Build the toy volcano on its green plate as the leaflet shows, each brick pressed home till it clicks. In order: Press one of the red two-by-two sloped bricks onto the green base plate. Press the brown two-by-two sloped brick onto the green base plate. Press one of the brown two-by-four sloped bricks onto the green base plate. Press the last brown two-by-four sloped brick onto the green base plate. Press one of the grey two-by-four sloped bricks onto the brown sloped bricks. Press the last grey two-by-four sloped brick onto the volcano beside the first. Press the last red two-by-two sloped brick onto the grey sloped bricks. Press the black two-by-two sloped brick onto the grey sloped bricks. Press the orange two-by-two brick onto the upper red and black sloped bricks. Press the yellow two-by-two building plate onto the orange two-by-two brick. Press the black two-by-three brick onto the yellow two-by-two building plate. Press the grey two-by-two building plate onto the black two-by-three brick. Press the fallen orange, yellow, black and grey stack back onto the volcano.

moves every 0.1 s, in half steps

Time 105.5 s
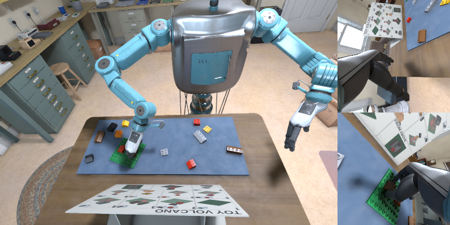C547 R444663341468594512464500407015t515526624i516567625m507545563e422598412 L604632331520594472582500558096t515512623i521394624m504394625e655612409

R500500500i499501500
R500498500t500498500i500501500 L500500500
R502498501t500498500i500502500
R513496500500494500500t500494500i500505500m500500502e501492494
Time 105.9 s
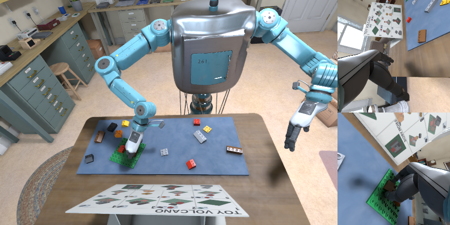C547 R444663341468594512464500407019t515523624i515569625m507545563e422598412 L604632331520594472581500558096t515512623i521394624m504394625e655612409

R529494500500488500500t500490500i500512500m500499505
R549490499500480500500t500486500i500516500m500500506
R568488501500472500500t500484500i500517500m500500506
R590486502500462500500t500483500i500517500m499500506
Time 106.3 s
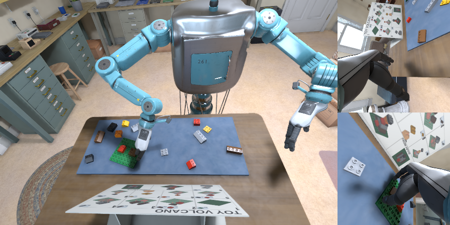C547 R457660341466594506481500402045t515507624i515588625m507544570e423597409 L604632331520594472581500558096t515512623i521394624m504394625e656613409

R607486502500454500500
R616486501500452500500i500505500m500499503e527502466
R616486501500450500500
R616486501500450500500
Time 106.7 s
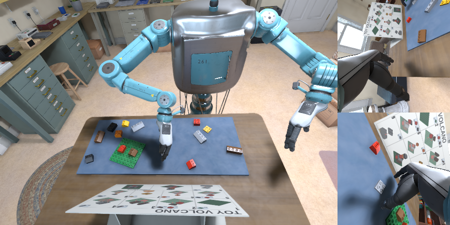C547 R481657341466594494518500402058t515497624i515596625m506543574e428598403 L604632331520594472581500558096t515512623i521394624m504394625e656613409

R616488503500450500500
R616488503500450500500e543502460
R618490502500450500500e548498458
R616492501500450500500e552498460
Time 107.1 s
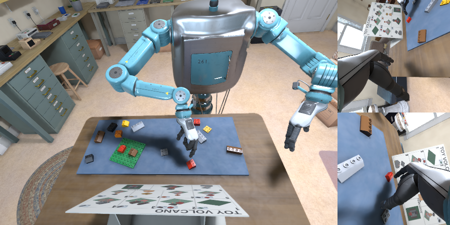C547 R507655341470593481552500415058t515497624i515596626m506543574e438599394 L604632331520594472581500558096t515512623i521394624m504394625e655613409

R616494501500450500500e555500462
R616496501500450500500e557500463
R616498501501450498500e561498464
R615498500501450498500e564494468
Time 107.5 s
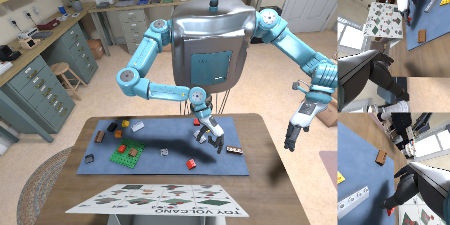C547 R532654341478594472580500440058t515497624i515596626m506543574e451599386 L604632331520594472581500558096t515512623i521394624m504394625e655613409

R612500501500450500500e569494470
R603502502498456499500e566494476
R588506501498462499500
R566506500501470498500
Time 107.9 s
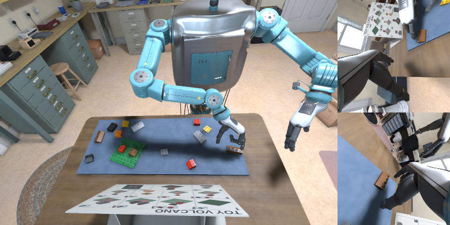C547 R553655341488593466595500467058t515497624i515596626m506543574e465598380 L604632331520594472581500558096t515512623i521394624m504394625e655612409

R544504501501480498500
R522502499
hold
hold
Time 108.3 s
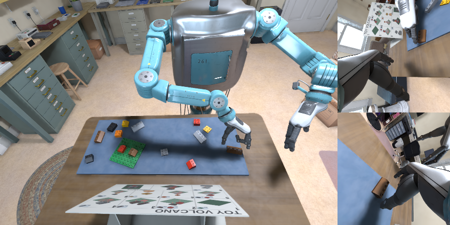C547 R558655341490593466596500473058t515497624i515596626m506543574e470598379 L604632331520594472582500558096t515512623i521394624m504394625e655612409

R498500499500498500500
R500500500
hold
R500502500t500503500i500498500
R503514499500502500500t500506500i500496500
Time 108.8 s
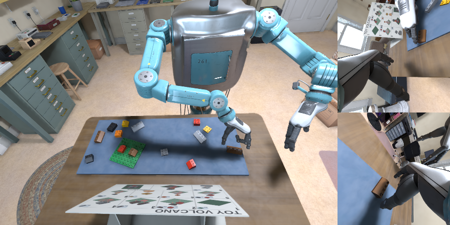C547 R558655341491593465597500474057t515497624i515596626m506543574e469597379 L604632331520594472582500558096t515512623i521394624m504394625e655612409

R504526500i500496500
R504532500t500505500i500496500
R503534499t500505500i500496500
R500526500t500505500i500496500
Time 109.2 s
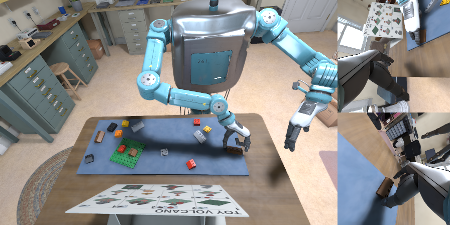C547 R558662340490593466596500473047t515505624i515590626m506543574e471601380 L604632331520594472581500558096t515512623i521394624m504394625e655612409

R500518500t500505500i500496500
R500510500t500505500i500496500
Rt500504500i500496500
Rt500499500i500496500
Rt500502500i500498500
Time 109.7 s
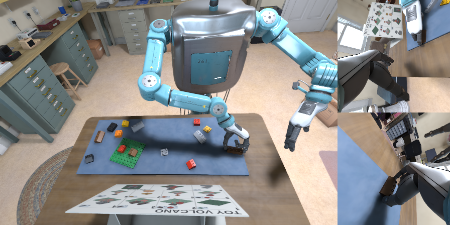C547 R558664340490593466596500473041t515508624i515585625m506543574e472603381 L604632331520594472582500558096t515512623i521394624m504394625e655612409

Rt501508500i501493500m500500498
R500498500t501514499i501489499m500500497
R500494500t501514499i501488499m500500497
R500488500t501514499i501487499m500500497
R500480500t501514499i501486499m500500497
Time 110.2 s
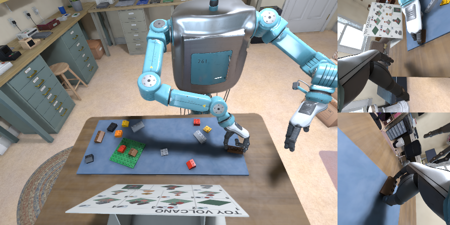C547 R558663341490593466596500473038t515511624i515584625m507543571e471602381 L604632331520594472582500558096t515512623i521394624m504394625e655612409

R498472499m500500497
R498468499m500500497
R496468500e492476494
R491474500m500500497
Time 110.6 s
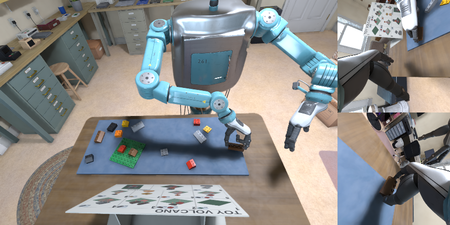C547 R558656340491593465596500473038t515511624i515584625m507543567e470598380 L604632331520594472582500558096t515512623i521394624m504394625e655612409

R490482502
hold
R498498499m500501498
hold
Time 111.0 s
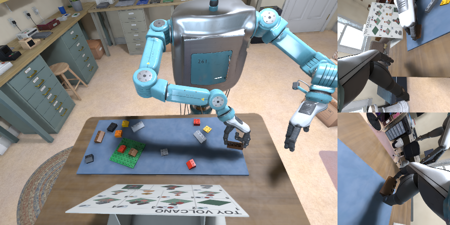C547 R557654341490593466596500473038t515511624i515584625m507544564e469597379 L604632331520594472582500558096t515512623i521394624m504394625e655612409

hold
R479500503
R455500506500502500500
R430500507
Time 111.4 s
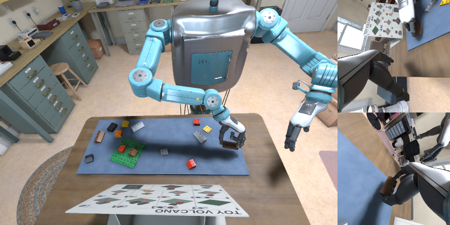C547 R550654341490593466596500472039t515511624i515584625m507545563e464597380 L604632331520594472582500558096t515512623i521394624m504394625e655612409

R412498510500502500500
R394498510500504500500e406484536
R385500510
R382500511502502501500
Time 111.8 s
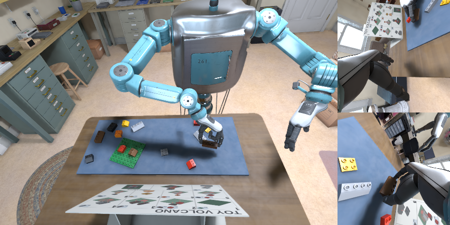C547 R527654344490593465596500471039t515511624i515584625m507544563e445594388 L604632331520594472582500558096t515512623i521394624m504394625e655612409

R381500513502504501500
R382498511
R382498511500502500500
R382498511500504500500
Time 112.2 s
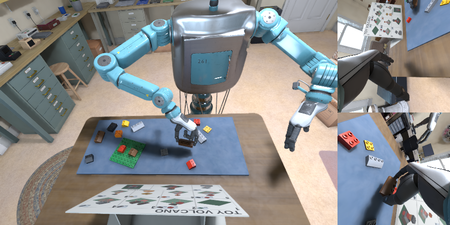C547 R505653346489593466595499469039t515511624i515584625m507544563e426590403 L604632331520594472582500558096t515512623i521394624m504394625e655612409

R382500511e441470574
R384500512502504501500
R382500511
R382502511
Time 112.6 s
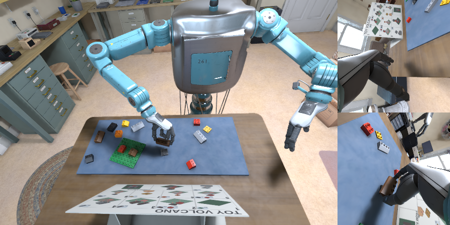C547 R476653349488593466594499466039t515511624i515584625m507544563e415585419 L604632331520594472582500558096t515512623i521394624m504394625e655612409

R382504511499502502500
R382506511499504502500
R385506510
R398506510502502501500
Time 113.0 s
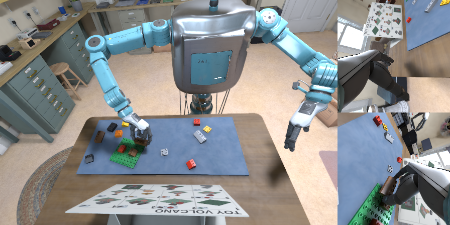C547 R452654351487593466593500464039t515511624i515584625m507544563e410583434 L604632331520594472582500558096t515512623i521394624m504394625e655612409

R414506509502502501500
R438504506
R458504505
R479504501
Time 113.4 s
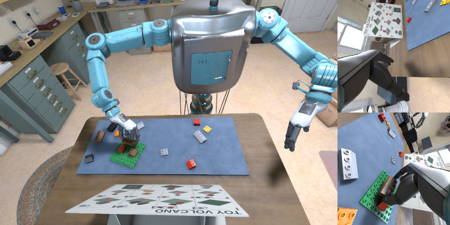C547 R440655353487593467593500463039t515511624i515584625m507544563e408582439 L604632331520594472582500558096t515512623i521394624m504394625e655612409

R493502501
R500500500
hold
hold
R501508498
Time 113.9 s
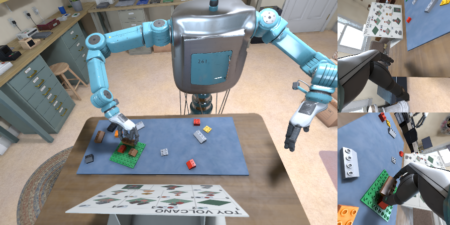C547 R439655353487593467593500463039t515511624i515584625m507544563e408582439 L604632331520594472582500558096t515512623i521394624m504394625e655612409

R501516498
R501524498
R500526500
R499518497
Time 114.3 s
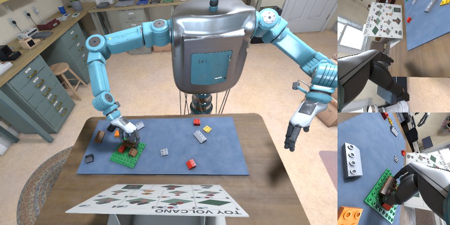C547 R439660352487593467593500463039t515511624i515584625m507544563e409583437 L604632331520594472582500558096t515512623i521394624m504394625e655612409

R497510496
R496504498
R497504501
R500504500
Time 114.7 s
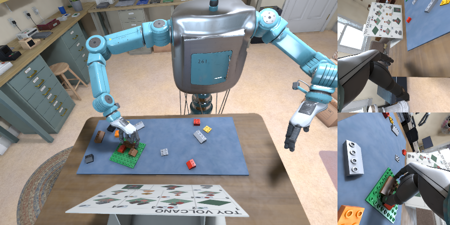C547 R439661352487593467593500463039t515511624i515584625m507544563e409584436 L604632331520594472582500558096t515512623i521394624m504394625e655612409

R503502499
R504502497
R505502498
hold
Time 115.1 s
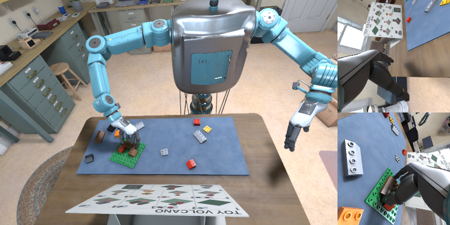C547 R439662352487593467593500463039t515511624i515584625m507544563e409584436 L604632331520594472582500558096t515512623i521394624m504394625e655612409

R503500499
R500500500
R497500501
R497502501
hold
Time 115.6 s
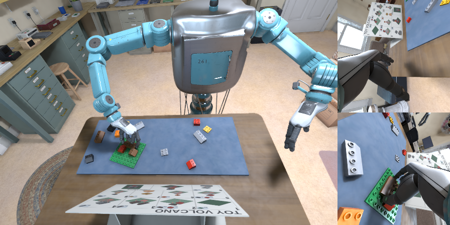C547 R439662352487593467593500463039t515511624i515584625m507544563e409584436 L604632331520594472581500558096t515512623i521394624m504394625e655612409

R499504502
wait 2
Rt502518498i501482499
R500508500500500500500t504531494i503470495m500500501
R500512500t505542488i505459489
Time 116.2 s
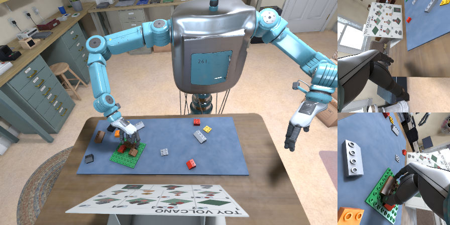C547 R439662352487593467593500463038t515511624i515584625m507544563e409584436 L604632331520594472582500558096t515512623i521394624m504394625e655612409

R499514502t505542488m500501500
R499520502t505543488i504457488
R501524503m500500499
R501528503
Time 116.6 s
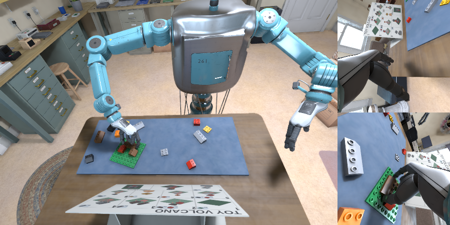C547 R439662351486593466593499462037t516512624i520584626m507545563e409584436 L604632331520594472582500558096t515512623i521394624m504394625e655612409

R502534505
R502534505506496507500
R502534505508496511500
R502534505508496511500
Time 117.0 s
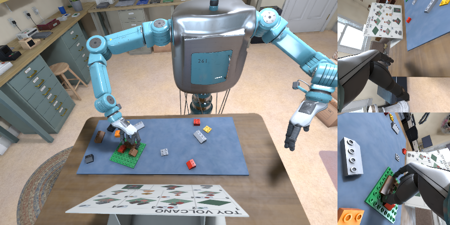C547 R439662351485593465592501462037t516512625i520583625m507545563e409584436 L604632331520594472582500558096t515512623i521394624m504394625e655612409

R500534504
hold
hold
R497520505506498501500t501523497i499478497
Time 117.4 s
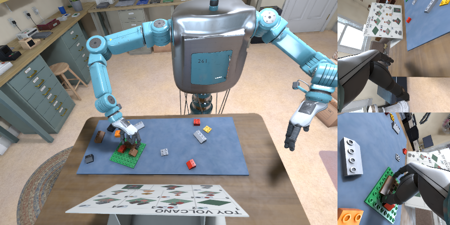C547 R439662351484592465593501462038t517511625i520582625m507545563e409584435 L604632331520594472582500558096t515512623i521394624m504394625e655613409

R497508505504498495500t500501500i500500501
R498500504t500499500i500501500
R498498504t501498500i502501500
R499496502t501498500i501500500
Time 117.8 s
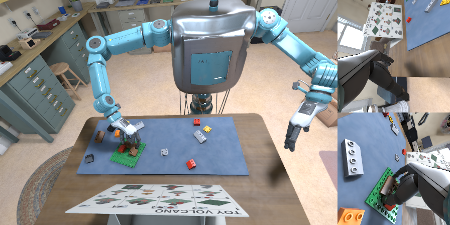C547 R439662352487593467593499463041t516509625i520585626m507545563e409584436 L604632331520594472581500558096t515512623i521394624m504394625e656613409

R500494500t501498500i501501500
R501488498t500491499i498508500m500499504
R503480499503500499500t499492500i497509500m500498507
R511470496509500495500t499495500i496506500m500498507
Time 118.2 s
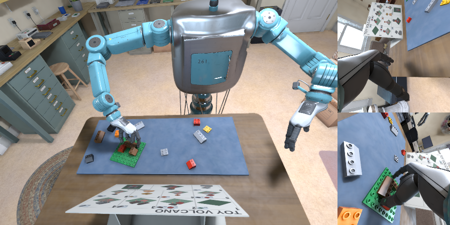C547 R439660352487594468593500463051t516502624i519592626m507543567e409584437 L604632331520594472582500558096t515512623i521394624m504394625e655612409

R519468491516498494500t499500500i497500499m500500506
R526476486524498491500m500501505e510492456
R534488485532498488500i498498500e515496443
R534496483532498488500
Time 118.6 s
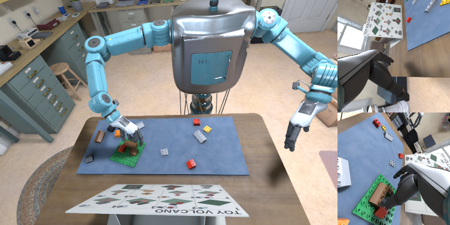C547 R445654350493598483593500464051t515502624i516592625m507543574e411583429 L604632331520594472581500558096t515512623i521394624m504394625e655613409

R530508488527498489500
R522512490519500491500
R516514494513500495500
hold
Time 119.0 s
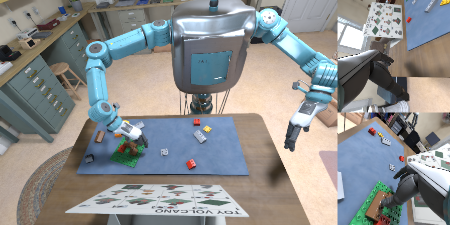C547 R450657348500600499594500465051t515502624i515591626m507544574e415585420 L604632331520594472582500558096t515512623i521394624m504394625e655613409

hold
R500502500
hold
hold
hold
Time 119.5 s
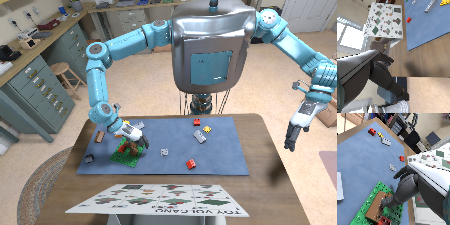C547 R451657348500600500594500465051t515502624i515591626m507544574e415585419 L604632331520594472582500558096t515512623i521394624m504394625e655613409

R498502504
R498506508
R499510506
R499512502
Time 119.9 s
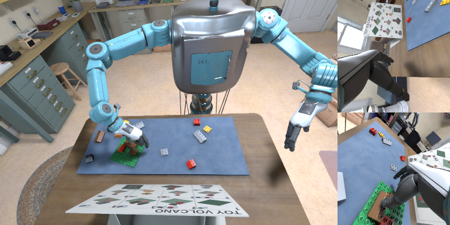C547 R450658349500600500594500465051t515502624i515591626m507544574e414585420 L604632331520594472582500558096t515512623i521394624m504394625e655613409

R500514500
R500516500
R500522500t499501500
R497528501
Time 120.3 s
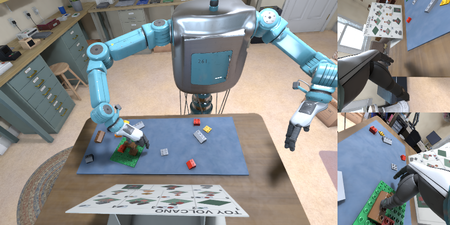C547 R451659349499600499593501464053t516499624i515591626m507544574e415586419 L604632331520594472581500558096t515512623i521394624m504394625e655613409

R496530503t499504501
R496532505
Rt498506501
Rt498507501
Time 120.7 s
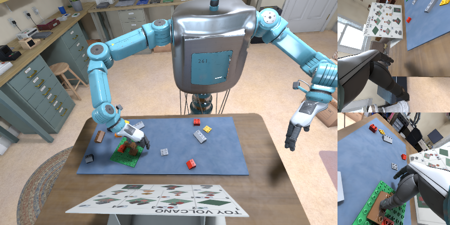C547 R451660349497600500593503464054t516498624i515591626m507544574e415586418 L605632331520594472581500558096t515512623i521394624m504394625e655613409

Rt498508501
Rt498509501
R494528504t497505502i500504500
R494516504t497503502i500505500
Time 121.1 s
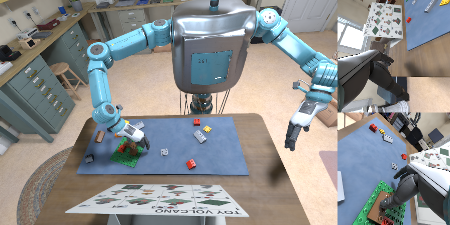C547 R451660349496600500593504464055t516499625i515594626m507544574e415586418 L605632331520594472582500558096t515512623i521394624m504394625e655613409

R494504504t497503501
R494496504t497502500
R496490505t497500500
R489486506498506495500t498498500
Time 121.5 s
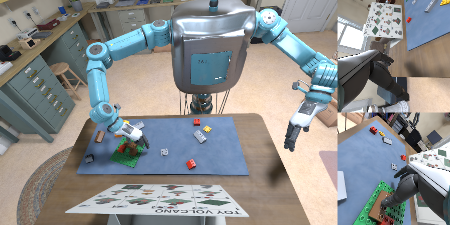C547 R450659349499600500593501465053t514502625i515596626m507544574e414585420 L604632331520594472582500558096t515512623i521394624m504394625e655613409

R476486509499516497500t500497499
R458486514501526498500t501497499
R444486520501536498500t502497499
R426484527500550500500
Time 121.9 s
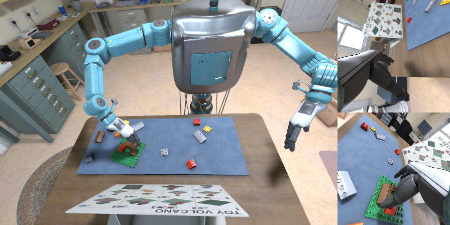C547 R440655353500600500583500444057t514498624i515596626m507544574e411584428 L604632331520594472582500558096t515512623i521394624m504394625e656613409

R408484532500562500500
R397488536498568499500
R396494538500568500500
R395498540500570500500
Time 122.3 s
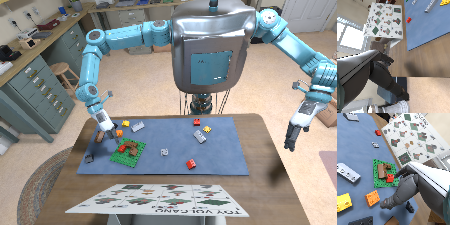C547 R418653361500600500546500411058t515497624i515596626m507544574e408581446 L604632331520594472582500558096t515512623i521394624m504394625e656613409

R396502538500570500500
R405506533500562500500e500496547
R418510528500554500500e500500533
R438510520499542502500e500500520
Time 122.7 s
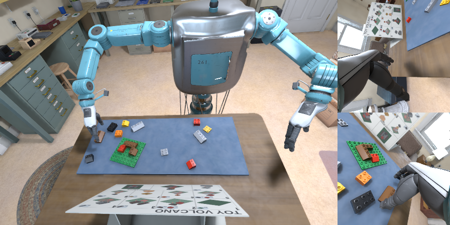C547 R401654367501600500507500400058t515497624i515596626m507544574e407579456 L604633331520594472582500558096t515512623i521394624m504394625e656613409

R458508514499528502500
R479506508502514501500
R494504504
hold
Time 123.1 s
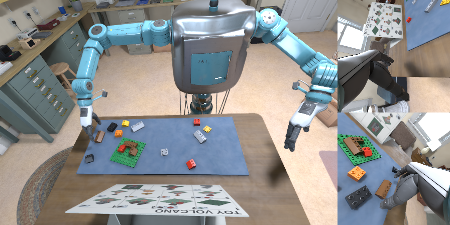C547 R395655369500600500494500400058t515497624i515596626m507544574e408579458 L604632331520594472581500558096t515512623i521394624m504394625e655613409

hold
R501514494t500503500i500498500
R502528490500502500500t500505500i500496500
R502534490t500505500
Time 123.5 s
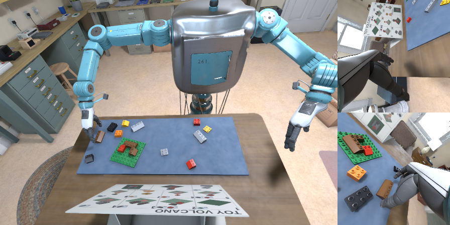C547 R396659368500600500493500400053t515501624i515593626m507544574e407579456 L604632331520594472582500558096t515512623i521394624m504394625e655613409

R501532494t500505500i500496500
R501526498t500505500i500496500
R500518500t500505500
Rt500505500i500496500
